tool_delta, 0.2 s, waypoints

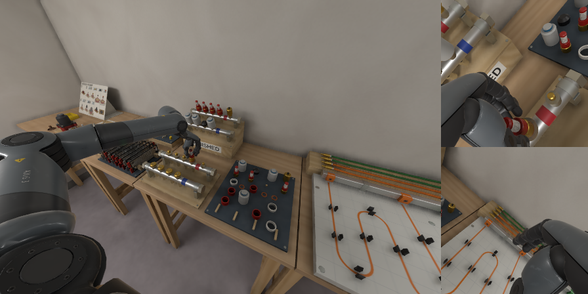R 470 175 102, 0 100 -1, 38 1 93, 96, tips 17 -13 122, 29 106 123, 6 107 125, -18 107 121. L -143 448 567, -14 98 -16, -66 -21 -72, 27, tips 17 -25 124, 25 -69 125, 6 -69 125, -13 -40 66. Base. Head 22 36. Camera 579, 0 58 81, 100 0 0

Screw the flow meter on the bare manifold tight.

R500500500 L500499500500511448499t500500500i500500500m500501500r500500500 B500500500
